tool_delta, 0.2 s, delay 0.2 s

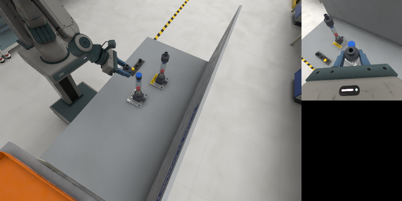R -64 552 493, 74 67 12, 15 0 -99, 43. Camera 1664, 7 85 52, 100 -9 0

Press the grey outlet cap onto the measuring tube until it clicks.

R521501529500500500490
